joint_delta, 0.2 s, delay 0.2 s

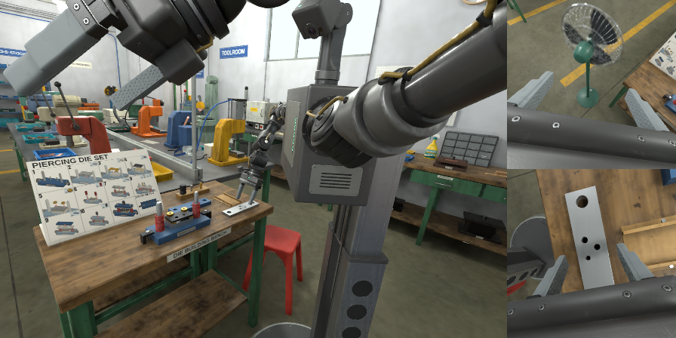R joints 69 88 -126 134 -17 -26 -121, 267 -374 50, 28 31 -91, 74 -67 0, 74. L joints 28 116 14 140 -65 4 -39, 408 449 531, 80 4 -60, -6 -99 -15, 110. Torso joints 795. Base. Camera 237 702 536, 0 -96 -29, -100 -1 6

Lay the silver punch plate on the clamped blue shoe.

R413447536465562482489500 L501501500500500502500500 B500500500
